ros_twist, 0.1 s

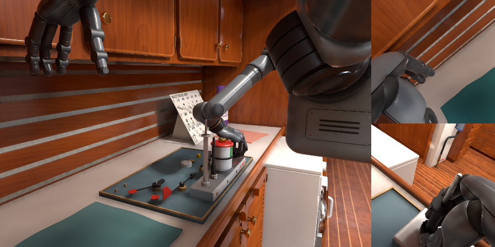R 391 -346 69, 8 -32 -95, -93 -35 4, 21, tips 17 28 123, 25 66 124, 6 66 124, -13 40 66. L 426 335 397, 1 0 -100, -100 0 -1, 96, tips 17 13 122, 29 -106 123, 6 -107 125, -18 -107 121. Base. Camera 47 630 390, 49 -85 -20, -87 -50 -1

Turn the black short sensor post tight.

right_twist: {linear: {x: 0.003, y: -0.005, z: -0.003}, angular: {x: 0.04, y: -0.10, z: -2.29}}
right_gripper: {position: 0.001}
right_thumb: {thumb_x: 0.005, thumb_y: 0.022, thumb_z: -0.019}
right_index: {index_x: 0.000, index_y: -0.012, index_z: -0.010}
right_middle: {middle_x: 0.000, middle_y: -0.004, middle_z: -0.011}
right_ring: {ring_x: 0.000, ring_y: 0.000, ring_z: 0.000}
left_twist: {linear: {x: 0.000, y: 0.000, z: 0.000}, angular: {x: 0.00, y: 0.00, z: 0.00}}
left_gripper: {position: 0.096}
left_thumb: {thumb_x: 0.000, thumb_y: 0.000, thumb_z: 0.000}
left_index: {index_x: 0.000, index_y: 0.000, index_z: 0.000}
left_middle: {middle_x: 0.000, middle_y: 0.000, middle_z: 0.000}
left_ring: {ring_x: 0.000, ring_y: 0.000, ring_z: 0.000}
cmd_vel: {linear: {x: 0.000, y: 0.000}, angular: {z: 0.00}}
